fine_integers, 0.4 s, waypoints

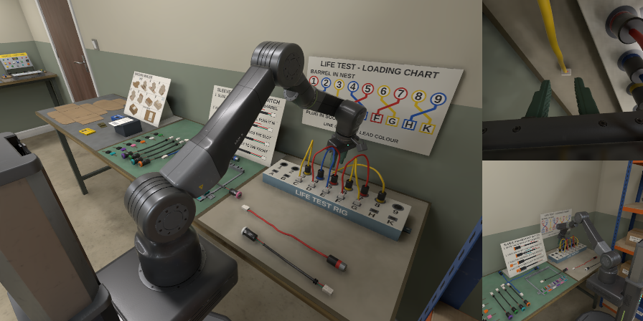R 753 -138 83, 18 13 -97, -90 42 -11, 32. Base. Camera -144 -414 605, 65 56 -51, 65 -76 -2
75255,-13812,8315,-15813,24454,172,3185,0,0,0

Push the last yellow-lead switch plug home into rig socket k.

75756,-12080,4815,-15874,24505,124,3185,3,-1,1
